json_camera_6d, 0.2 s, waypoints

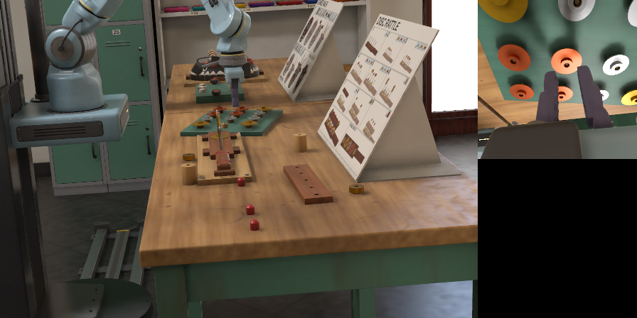R -10 -149 2018, 6 97 24, 6 24 -97, 21. Base. Camera 405, -6 -97 -25
{"arm": {"position": [-0.010, -0.149, 2.018], "rotation": [0.997, -0.071, 0.044, 0.059, 0.238, -0.969], "gripper": 0.021}, "base": [0.000, 0.000, 0.000]}

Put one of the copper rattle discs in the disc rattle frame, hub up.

{"arm": {"position": [-0.006, -0.128, 2.018], "rotation": [0.996, -0.071, 0.045, 0.061, 0.242, -0.968], "gripper": 0.017}, "base": [0.000, 0.000, 0.000]}
